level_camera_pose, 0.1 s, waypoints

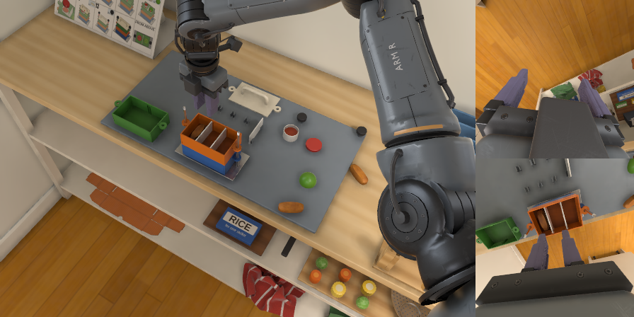R -55 739 659, 1 100 0, 80 -1 -60, 27. L -18 903 -24, 0 100 0, -32 0 95, 94. Base. Camera 1794, 2 82 57, 100 -2 0
R486685415501600500580499440027 L496726244500600500468500595094 B500500500

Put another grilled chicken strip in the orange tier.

R506689399501600500553499415038
